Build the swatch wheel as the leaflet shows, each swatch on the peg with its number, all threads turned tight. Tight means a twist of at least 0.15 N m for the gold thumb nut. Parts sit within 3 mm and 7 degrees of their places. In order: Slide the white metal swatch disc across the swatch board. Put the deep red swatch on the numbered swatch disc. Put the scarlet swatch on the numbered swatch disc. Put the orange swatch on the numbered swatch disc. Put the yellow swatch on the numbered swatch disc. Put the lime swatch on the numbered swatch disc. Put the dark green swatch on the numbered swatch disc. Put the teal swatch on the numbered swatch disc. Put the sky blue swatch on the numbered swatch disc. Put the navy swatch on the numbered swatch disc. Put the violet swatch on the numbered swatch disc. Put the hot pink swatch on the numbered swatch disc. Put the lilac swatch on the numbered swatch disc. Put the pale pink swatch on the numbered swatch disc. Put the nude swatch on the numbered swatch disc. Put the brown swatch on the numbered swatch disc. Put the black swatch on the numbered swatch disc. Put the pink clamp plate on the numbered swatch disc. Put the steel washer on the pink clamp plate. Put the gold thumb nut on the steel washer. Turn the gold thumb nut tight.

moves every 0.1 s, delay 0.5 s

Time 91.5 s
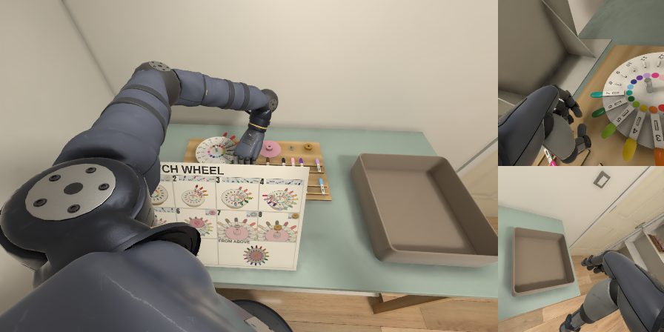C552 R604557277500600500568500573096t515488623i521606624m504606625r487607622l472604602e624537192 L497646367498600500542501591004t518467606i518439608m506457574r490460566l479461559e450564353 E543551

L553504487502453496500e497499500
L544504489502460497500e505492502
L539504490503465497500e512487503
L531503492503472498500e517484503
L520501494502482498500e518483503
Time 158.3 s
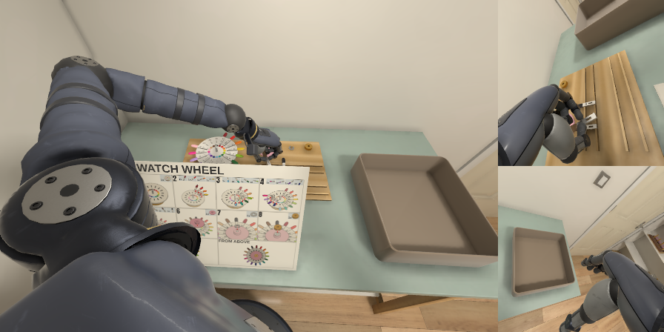C552 R604557277500600500568500573096t515488623i521606624m504606625r487607622l472604602e624537193 L514641368501600500406501467000t518465606i519445608m507457570r490459562l479461557e421557345 E543551

L448498525500485500500
L448501524500485501500
L455507521500486501500
L466513517500489500500
L479518510500494500500
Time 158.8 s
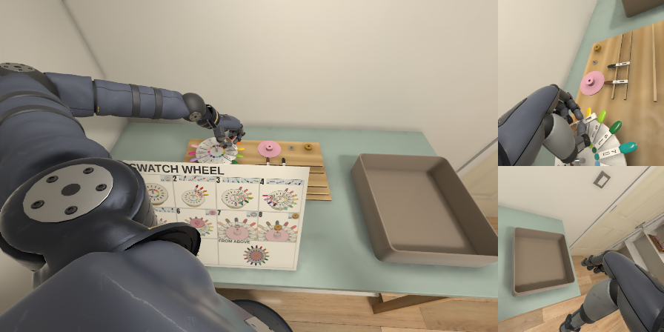C552 R604557277500600500568500573096t515488623i521606624m504606625r487607622l472604602e624537193 L482637384501600500422501437000t518465606i519445608m507457570r490459562l479461557e403554332 E543551

L492520504
L499515501
L500506500
hold
hold
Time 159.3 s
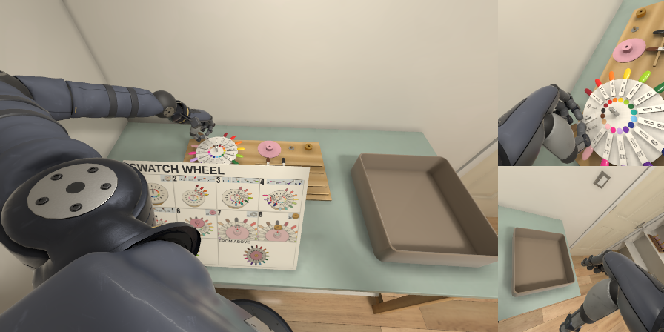C552 R604557277500600500568500573096t515488623i521606624m504606625r487607622l472604602e624537193 L458640395501600500440501420000t518465606i519445608m507457570r490459562l479461557e397552325 E543551

hold
L500502500
L499503500501501500500
L499503500
L500502500500501500500
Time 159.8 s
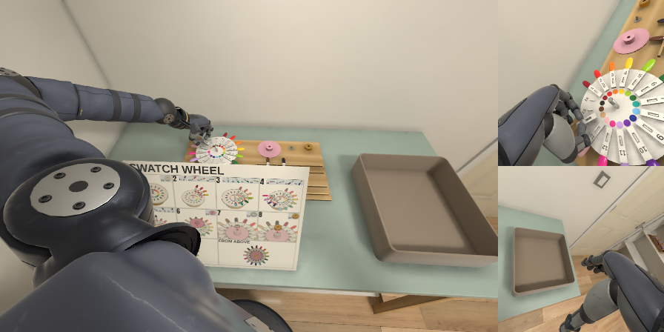C552 R604557277500600500568500573096t515488623i521606624m504606625r487607622l472604602e624537193 L457645395501600500440501420000t518465606i519445608m507457570r490459562l479461557e398552327 E543551

L501502500
L501501501
L501501502
L501501501
hold
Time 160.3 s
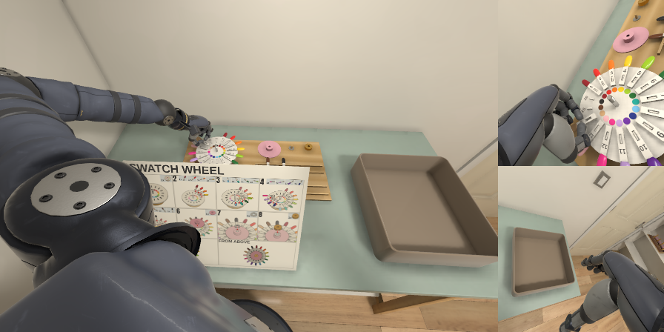C552 R604557277500600500568500573096t515488623i521606624m504606625r487607622l472604602e624537193 L457647396501600501439501421000t518465606i519445608m507457570r490459562l479461557e399552327 E543551

L500501499
L499501499
L499501498
L500501499
L501501500
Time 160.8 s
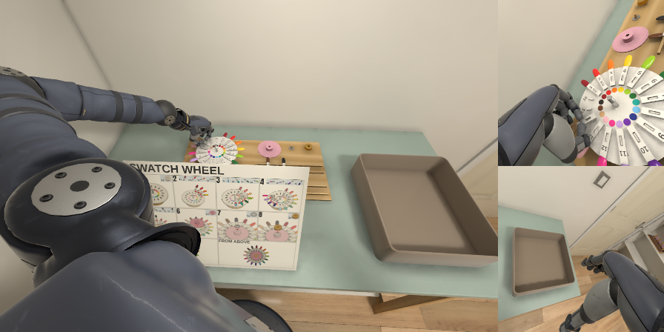C552 R604557277500600500568500573096t515488623i521606624m504606625r487607622l472604602e624537193 L457647396501600501439501421000t517465606i519445608m507457570r490459562l479461557e399553328 E543551

L502501500
hold
L501500499
hold
hold
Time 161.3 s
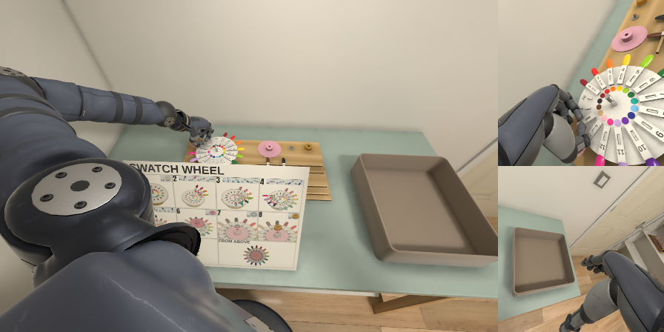C552 R604557277500600500568500573096t515488623i521606624m504606625r487607622l472604602e624537193 L457648395501600501439501421000t518465606i519445608m507457570r490459562l479461557e399553328 E543551

hold
Lt500499500i500501500
Lt500501500i500501500
Lt500502500i500498500
Lt500503501i500497500
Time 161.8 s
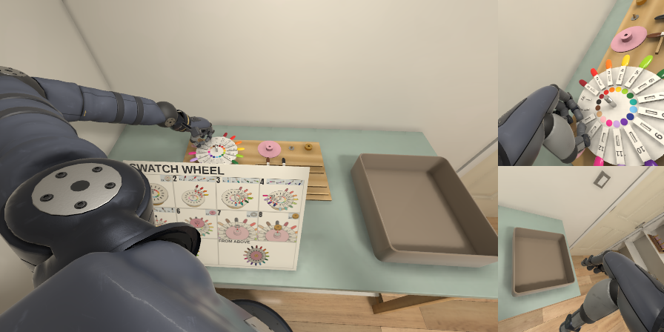C552 R604557277500600500568500573096t515488623i521606624m504606625r487607622l472604602e624537193 L458648395501600501439501421000t517465606i519445608m507457570r490459562l479461557e400553328 E543551

Lt500502500i499494500m500500501r500500501
Lt501500500m500500502r500500502l500500502
Lt500499500
Lt500499500m500500502
L501495500r500501501
